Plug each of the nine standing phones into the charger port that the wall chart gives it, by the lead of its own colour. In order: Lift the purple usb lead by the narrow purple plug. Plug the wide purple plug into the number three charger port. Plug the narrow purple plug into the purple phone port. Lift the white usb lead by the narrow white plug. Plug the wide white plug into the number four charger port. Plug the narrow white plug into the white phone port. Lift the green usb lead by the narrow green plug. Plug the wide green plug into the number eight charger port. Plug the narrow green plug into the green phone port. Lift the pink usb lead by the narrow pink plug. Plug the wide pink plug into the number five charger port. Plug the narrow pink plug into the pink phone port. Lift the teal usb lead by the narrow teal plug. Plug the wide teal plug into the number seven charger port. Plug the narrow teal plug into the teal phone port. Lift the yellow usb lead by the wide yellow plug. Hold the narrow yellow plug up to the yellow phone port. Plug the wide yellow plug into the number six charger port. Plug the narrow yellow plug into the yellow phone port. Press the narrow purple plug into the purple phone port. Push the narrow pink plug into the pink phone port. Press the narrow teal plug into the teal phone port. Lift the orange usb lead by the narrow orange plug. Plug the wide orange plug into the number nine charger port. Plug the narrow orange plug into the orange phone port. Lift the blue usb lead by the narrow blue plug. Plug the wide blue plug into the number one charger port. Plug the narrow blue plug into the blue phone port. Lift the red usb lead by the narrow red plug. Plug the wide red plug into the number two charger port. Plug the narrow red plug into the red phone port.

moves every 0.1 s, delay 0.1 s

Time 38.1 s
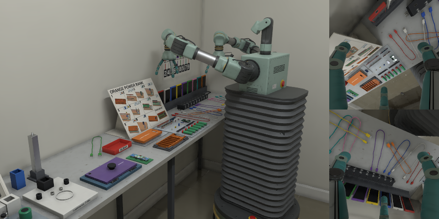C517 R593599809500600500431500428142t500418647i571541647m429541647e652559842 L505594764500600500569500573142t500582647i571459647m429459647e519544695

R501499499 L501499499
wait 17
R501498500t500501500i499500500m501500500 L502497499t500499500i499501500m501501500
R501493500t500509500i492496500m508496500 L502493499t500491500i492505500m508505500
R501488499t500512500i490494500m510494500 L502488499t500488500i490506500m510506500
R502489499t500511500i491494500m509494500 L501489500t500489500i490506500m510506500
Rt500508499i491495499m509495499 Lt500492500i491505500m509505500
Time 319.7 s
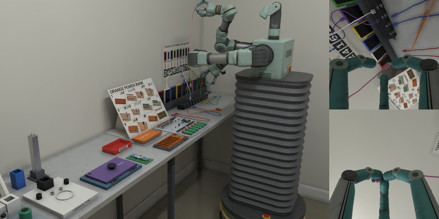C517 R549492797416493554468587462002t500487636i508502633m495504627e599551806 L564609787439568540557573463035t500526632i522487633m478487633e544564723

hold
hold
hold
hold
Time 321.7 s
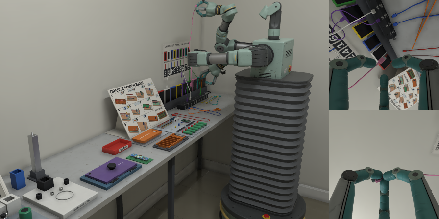C517 R549492797416493554468587462002t500487636i508502633m495504627e599551806 L564609787439568540557573463035t500526632i522487633m478487633e544564723

hold
hold
hold
hold
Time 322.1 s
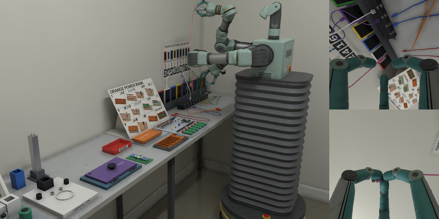C517 R549492797416493554468587462002t500487636i508502633m495504627e599551806 L564609787439568540557573463035t500526632i522487633m478487633e544564723

hold
hold
hold
hold
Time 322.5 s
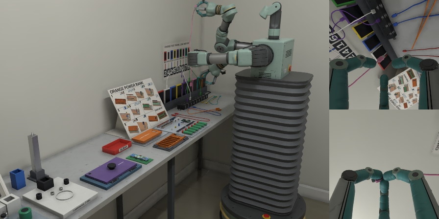C517 R549492797416493554468587462002t500487636i508502633m495504627e599551806 L564609787439568540557573463035t500526632i522487633m478487633e544564723

hold
hold
hold
hold
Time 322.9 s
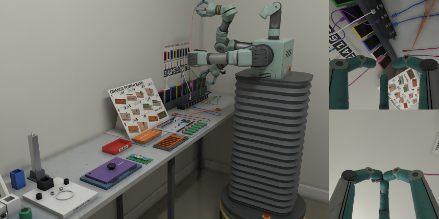C517 R549492797416493554468587462002t500487636i508502633m495504627e599551806 L564609787439568540557573463035t500526632i522487633m478487633e544564723

hold
hold
hold
hold
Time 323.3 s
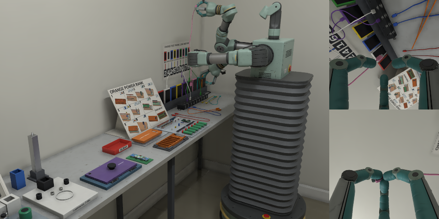C517 R549492797416493554468587462002t500487636i508502633m495504627e599551806 L564609787439568540557573463035t500526632i522487633m478487633e544564723

hold
hold
hold
hold
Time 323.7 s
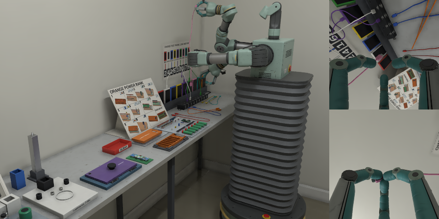C517 R549492797416493554468587462002t500487636i508502633m495504627e599551806 L564609787439568540557573463035t500526632i522487633m478487633e544564723

hold
hold
hold
hold
hold
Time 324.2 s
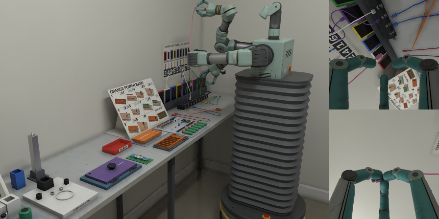C517 R549492797416493554468587462002t500487636i508502633m495504627e599551806 L564609787439568540557573463035t500526632i522487633m478487633e544564723

hold
hold
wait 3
R501499499499510499500
R500499498499519499500
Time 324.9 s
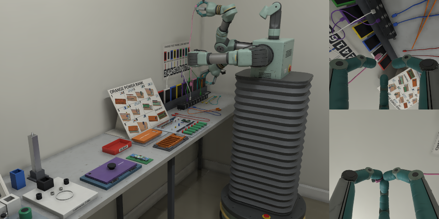C517 R549492797416493554468587462002t500487636i508502633m495504627e598551805 L564609787439568540557573463035t500526632i522487633m478487633e544564723

R499499496500527500500
R500498495501527501500
R501498496501520501500
hold
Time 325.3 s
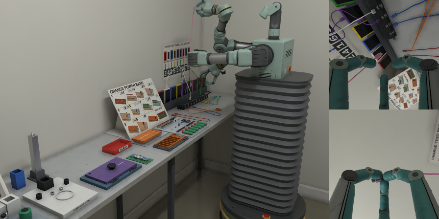C517 R549492797436494576458587472002t500487636i508502633m495504627e594550793 L564609787439568540557573463035t500526632i522487633m478487633e544564723

hold
hold
hold
hold
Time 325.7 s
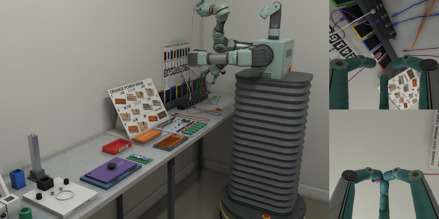C517 R549492797440493580457587475002t500487636i508502633m495504627e594550792 L564609787439568540557573463035t500526632i522487633m478487633e544564723

R498499497500502500500 L497498498
R495499495500504500500 L493497497
R491499492500507500500 L487496495
R487499491500509500500 L483495493
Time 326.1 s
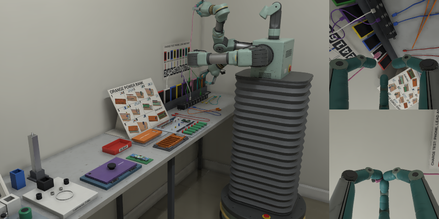C517 R548492796442493581456586476002t500487636i508502633m495504627e593549790 L563609786439568540557573463035t500526632i522487633m478487633e543565721

R485498489500511500500 L480494492
R484498489500511500500 L479494491
R485499489500511500500 L479494491
R485499489500511500500 L480494492499500500500
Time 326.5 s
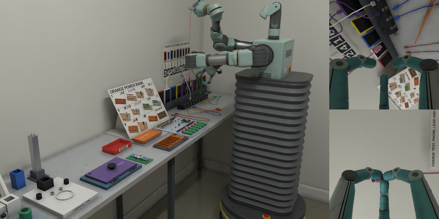C517 R542492793453494588454587482002t500487636i508502633m495504627e592545783 L555607784439568540557573463035t500526632i522487633m478487633e539567713

R485499489500511500500 L480494492
R485498490500511500500e502477480 L480494493
R488499491501509500500e504472488 L483495494
R492499494501507501500e505472494 L488496495
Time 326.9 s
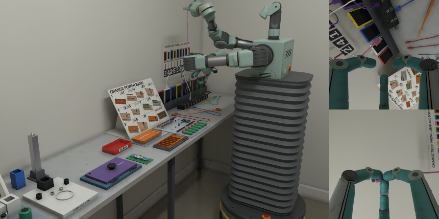C517 R536492789466494594452587488002t500487636i508502633m495504627e592537776 L547606781439569539558573463035t500526632i522487633m478487633e536568706

R497499498500504501500e504481498 L494497497
hold
hold
hold
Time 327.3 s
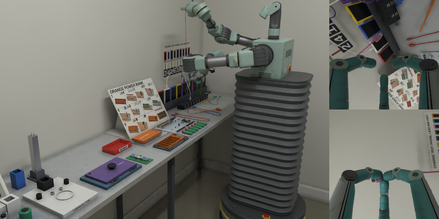C517 R534492788471493595450586491002t500487636i508502633m495504627e593533775 L544605780439569539557573463035t500526632i522487633m478487633e536569704

R503499500
hold
hold
L503498501
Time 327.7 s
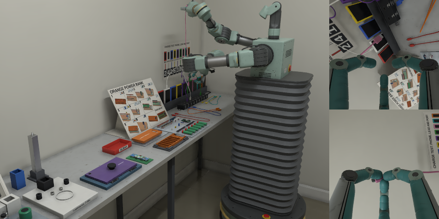C517 R535492788471493595451586491002t500487636i508502633m495504627e593533775 L544605780439569539557573463035t500526632i522487633m478487633e536569704

hold
hold
hold
hold
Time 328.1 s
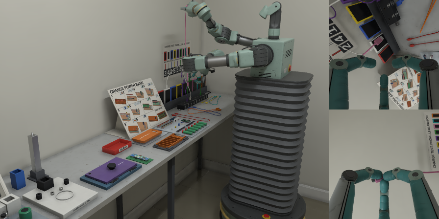C517 R535492788471493595451586491002t500487636i508502633m495504627e593533775 L545605780439568539557573463035t500526632i522487633m478487633e536569704

hold
hold
hold
hold
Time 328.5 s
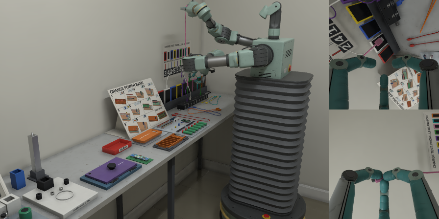C517 R535492788471493595451586491002t500487636i508502633m495504627e593533775 L545605780439568539557573463035t500526632i522487633m478487633e536569704

hold
hold
hold
hold
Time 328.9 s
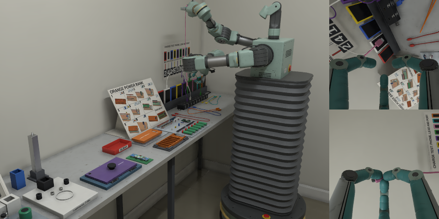C517 R535492788471493595451586491002t500487636i508502633m495504627e593533775 L545605780439569539557573463035t500526632i522487633m478487633e536569704

hold
hold
hold
hold
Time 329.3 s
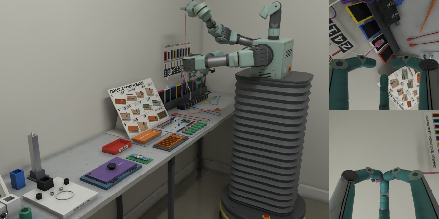C517 R535492788471493595451586491002t500487636i508502633m495504627e593533775 L545605780439569539557573463035t500526632i522487633m478487633e536569704

hold
hold
hold
hold
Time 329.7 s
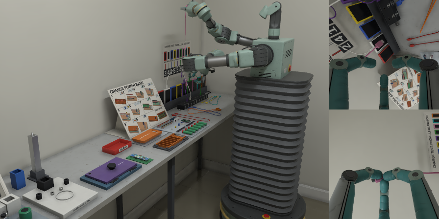C517 R535492788471493595451586491002t500487636i508502633m495504627e593533775 L545605780439569539557573463035t500526632i522487633m478487633e536569704

hold
hold
hold
hold
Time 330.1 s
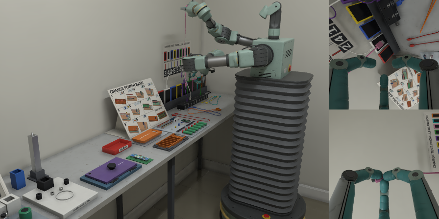C517 R535492788471493595451586491002t500487636i508502633m495504627e593533775 L545605780439569539557573463035t500526632i522487633m478487633e536569704

hold
hold
hold
L501508512502490504500
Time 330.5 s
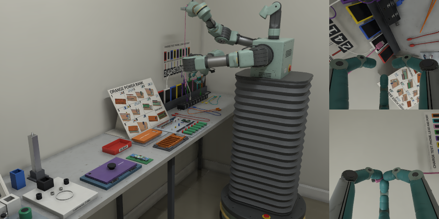C517 R535492788471493595451586491002t500487636i508502633m495504627e593533775 L545605780439569539557573463035t500526632i522487633m478487633e536569704

L499517524505481507500
L496524532507477509500
L492525530506480509500
L486523521504487506500
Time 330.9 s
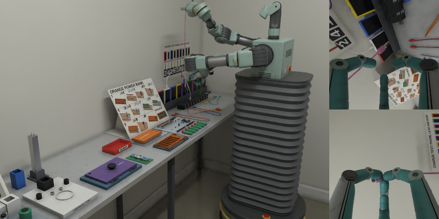C517 R535492788471493595450586491002t500487636i508502633m495504627e593533775 L543611788427562529558579479035t500526632i523487633m478487633e543572719

L482520512
L486512504
L493505501
hold
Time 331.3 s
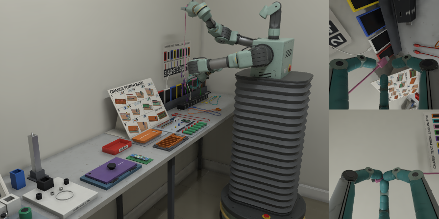C517 R535492788471493595451586491002t500487636i508502633m495504627e593533775 L537618792422558524556581485035t500526632i523487633m478487633e544577720

hold
hold
hold
hold
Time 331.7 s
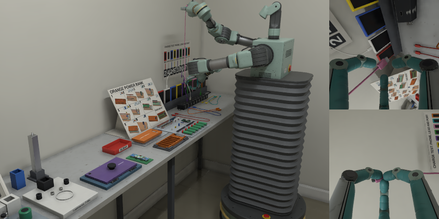C517 R535492788471493595450586491002t500487636i508502633m495504627e593533775 L537618792423558525556581485035t500526632i523487633m478487633e544577720

L498500501498495496500
L495502503496490493500
L495501504497491493500
L499500503498495496500
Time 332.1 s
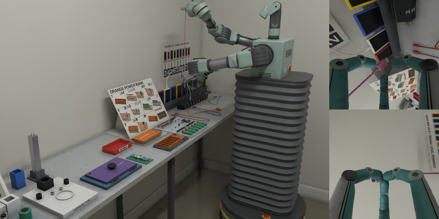C517 R534492788471493595451586491002t500487636i508502633m495504627e593533775 L536619793424563518561578487035t500526632i523487633m478487633e546576723

hold
hold
hold
hold
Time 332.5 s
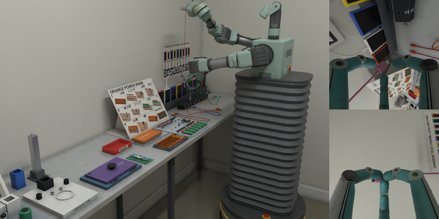C517 R535492788471493595451586491002t500487636i508502633m495504627e593533775 L535619793425564515563576488035t500526632i523487633m478487633e546576723

hold
L497499500500502500500t500498500i498501499m502501499
L494499500499504499500t500494498i493504496m507504496
L494499499t500495500i495502500m505503500
Li497502501
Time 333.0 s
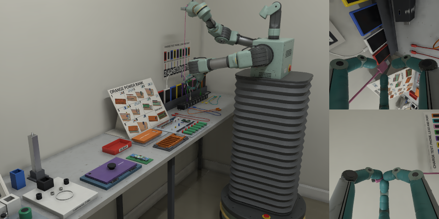C517 R535492788471493595451586491002t500487636i508502633m495504627e593533775 L534619793426565517563576486028t500522632i519489631m481489631e545576721

L501498500500501500500t500498501i498501502m502501502
Lt500500499i497502499m503502499
Lt500492495i488507492m512507492
Lt500499499i497502498m503502498
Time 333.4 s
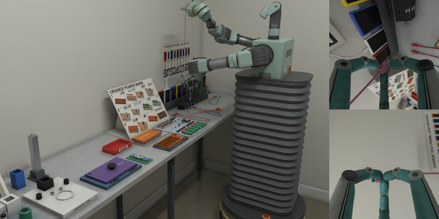C517 R535492788471493595451586491002t500487636i508502633m495504627e593533775 L533619793426565518564576485021t500520632i516491632m484491632e545576721

Lt500494498i492504495m508504495
Lt500503504i502497503m497496503
Lt500502503i502496503
Li503495503m496495503
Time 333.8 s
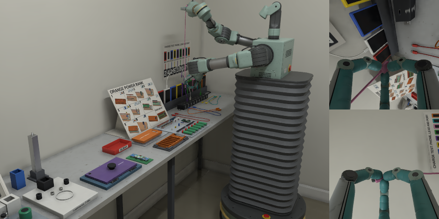C517 R535492788471493595451586491002t500487636i508502633m495504627e593533775 L533619793427565518564576485016t500516631i515493631m485493631e545576721

Li502497502
Li501500500m500499500
Li500501500m501501500
Li499501499m501501499
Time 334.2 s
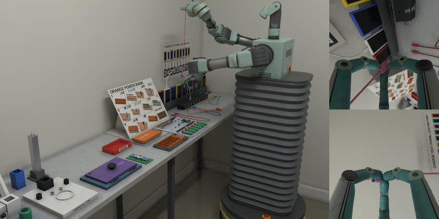C517 R535492788471493595451586491002t500487636i508502633m495504627e593533775 L533619793427565518564576485023t500519633i517490633m483489633e545576721

hold
hold
L500499500
L499499500
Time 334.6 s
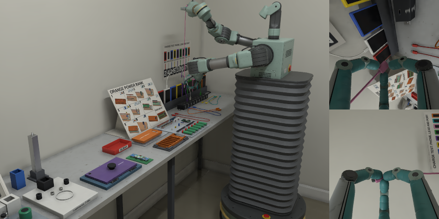C517 R535492788471493595451586491002t500487636i508502633m495504627e593533775 L533619793427565518564576485021t500519633i516490633m484490632e545576721

hold
hold
L501498500
Lt500496500i497502500m503502500
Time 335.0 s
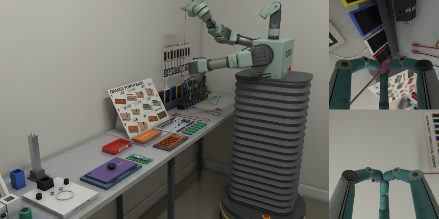C517 R535492788471493595451586491002t500487636i508502633m495504627e593533775 L533619794427565518564576485021t500519633i516490633m484490632e545576721

Lt500495500i496503500m504503500
Lt500495500i496503500
Lt500495500i500500499m499500500
Lt500496499i500499499
